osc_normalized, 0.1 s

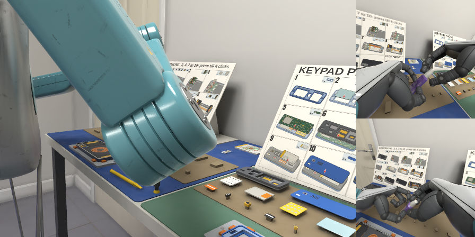R 423 15 145, 0 63 -77, 100 -1 0, 20, tips 15 30 124, 24 65 126, 6 65 125. L 430 36 100, 1 -80 -60, -100 -1 0, 7, tips 21 -31 107, 22 -61 108, 6 -45 62. Base. Camera 33 -585 252, 62 77 -19, 78 -62 4

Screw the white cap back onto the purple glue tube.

[0.003, 0.001, 0.000, 0.004, -0.014, 0.014, 0.58, 0.000, 0.000, 0.000, 0.000, 0.000, 0.000, 0.000, 0.000, 0.000, 0.000, 0.000, 0.000, 0.000, 0.000, 0.000, 1.00, 0.000, 0.000, 0.000, 0.000, 0.000, 0.000, 0.000, 0.000, 0.000, 0.000, 0.000, 0.000]
